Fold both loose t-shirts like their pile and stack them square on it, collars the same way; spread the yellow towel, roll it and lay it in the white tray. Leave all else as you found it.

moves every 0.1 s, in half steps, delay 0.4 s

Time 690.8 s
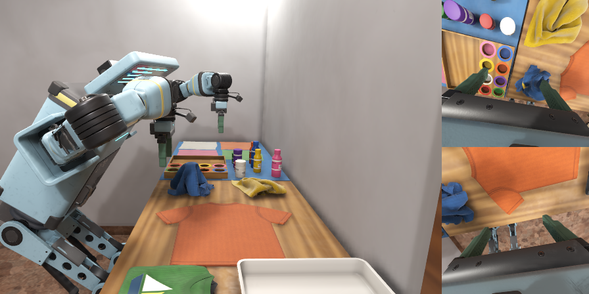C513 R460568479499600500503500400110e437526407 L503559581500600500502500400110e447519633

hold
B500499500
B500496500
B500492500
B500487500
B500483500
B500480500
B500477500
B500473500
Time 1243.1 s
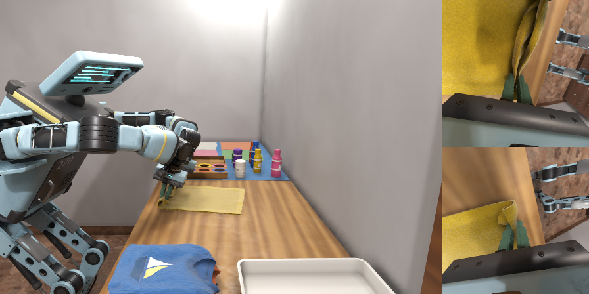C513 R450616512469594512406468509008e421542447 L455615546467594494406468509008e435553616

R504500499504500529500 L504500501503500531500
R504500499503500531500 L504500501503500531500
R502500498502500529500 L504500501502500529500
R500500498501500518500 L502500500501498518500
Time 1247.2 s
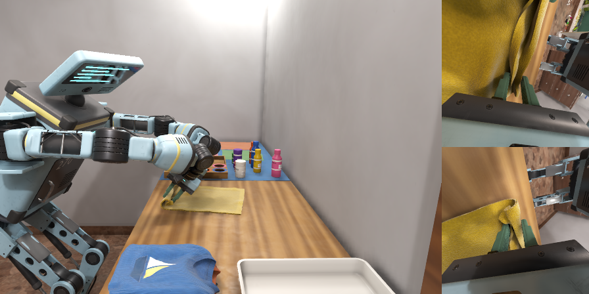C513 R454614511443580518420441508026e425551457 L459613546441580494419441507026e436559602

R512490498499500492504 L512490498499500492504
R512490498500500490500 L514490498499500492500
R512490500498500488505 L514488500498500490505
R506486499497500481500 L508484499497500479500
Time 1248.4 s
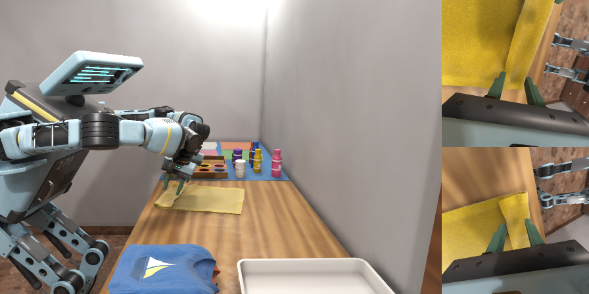C513 R457606511472595515405470509040e421538447 L462605545470595491405470509041e435548614

R490496500496500471503 L488494500497500469500
R490496502496500471500 L488496502496500471500
R490496502497500469500 L490496500496500471500
R490500500497500469500 L490502500497500469500e492484515
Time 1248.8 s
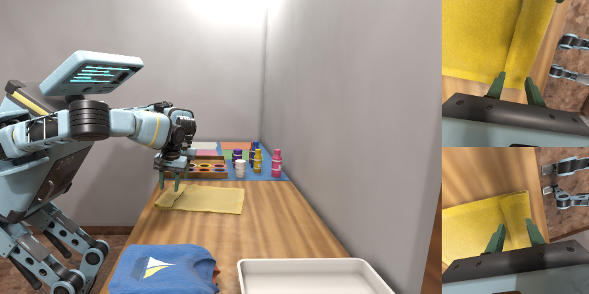C513 R455605511494599513401493509043e417530442 L460604546492599489401493509045e433543622

R490506498497500469500e492488497 L490504500497500467500
R490508500497500467500e497504491 L490506500497500469500
R490510500497502467500 L490508500499500469500
R492508501497502467500 L490508500499500467500
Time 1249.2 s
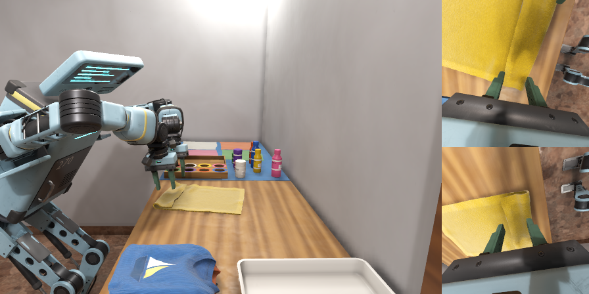C513 R453604511517598511402516509046e413524439 L457603546514598486402515509045e430540628

R492508501497500467500 L490508500497500467500
R492508501497500467500 L490508502497500467500
R492508501496500471500 L492508501496500471500
R496504501499500482500 L494506499499500482500
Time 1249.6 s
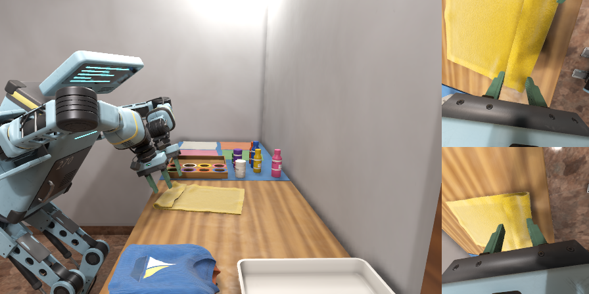C513 R450605511539592508408539509046e412523438 L455604546537592485408538508045e429539630

L498502500
hold
hold
R498500500500502510500e498500500 L502500500500502512500e497488504
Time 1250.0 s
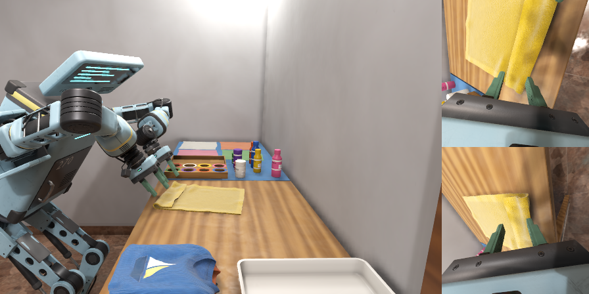C513 R448607512559580507420559507046e414525440 L453606546557580482420559507045e430541630

R498500498503504523500e492488499 L504500499503504523500
R500502498504506529500 L506500499504506527500
R500502500504506529497 L504502499504506529500
R500502502504504527500 L502502498504506529500
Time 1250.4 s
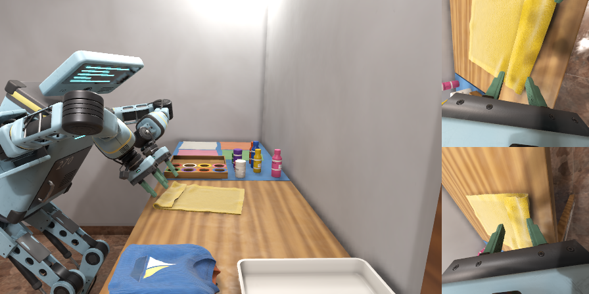C513 R448607512562578507421561508046e415526440 L452606546560578483421561507045e430542630

R500502500504504527500 L500502500502506527500
R498504500504502527500 L500504500502502527500
R498504502504500527500e501506496 L500506500504500527500
R500506500504500527500 L500508498504500527500
